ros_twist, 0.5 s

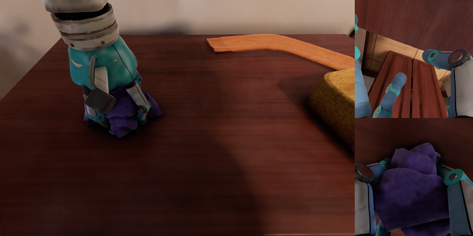R 342 96 776, 0 0 -100, 46 89 0, 59, tips 0 -37 126, 25 0 126, 0 36 127, -29 0 124. L 364 317 913, 1 0 -100, -39 -92 0, 32, tips 0 23 123, 81 0 119, 0 -23 123, -81 0 119. Base. Head 0 51. Camera 153 0 988, 63 0 -78, 0 -100 0

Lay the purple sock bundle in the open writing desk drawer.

right_twist: {linear: {x: 0.000, y: 0.000, z: 0.000}, angular: {x: 0.00, y: 0.00, z: 0.00}}
right_gripper: {position: 0.043}
right_thumb: {thumb_x: 0.000, thumb_y: 0.003, thumb_z: -0.002}
right_index: {index_x: 0.000, index_y: 0.000, index_z: 0.000}
right_middle: {middle_x: 0.000, middle_y: 0.007, middle_z: -0.004}
right_ring: {ring_x: 0.000, ring_y: 0.000, ring_z: 0.000}
left_twist: {linear: {x: 0.000, y: 0.000, z: 0.000}, angular: {x: 0.00, y: 0.00, z: 0.00}}
left_gripper: {position: 0.032}
left_thumb: {thumb_x: 0.000, thumb_y: 0.000, thumb_z: 0.000}
left_index: {index_x: 0.000, index_y: 0.000, index_z: 0.000}
left_middle: {middle_x: 0.000, middle_y: 0.000, middle_z: 0.000}
left_ring: {ring_x: 0.000, ring_y: 0.000, ring_z: 0.000}
cmd_vel: {linear: {x: 0.000, y: 0.000}, angular: {z: 0.000}}
head: {pan: 0.00, tilt: 0.00}
